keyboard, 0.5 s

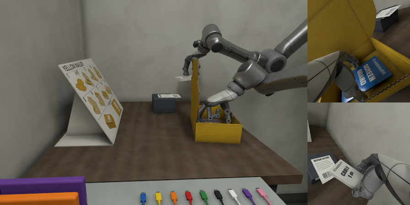R 198 142 1080, 0 100 1, -48 -1 88, 49, tips 13 16 134, 26 82 136, 7 81 135, -11 47 60. L 238 288 764, -1 100 0, 99 1 -11, 92, tips 10 3 134, 26 -105 135, 7 -105 135, -11 -44 65. Base. Camera 315, 0 26 97, 100 -1 0

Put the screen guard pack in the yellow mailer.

R> d1 f1 s1 x15 index 0 -1 -1 L> d4 r66 s2 x1 index -1 1 0 ring 0 0 4
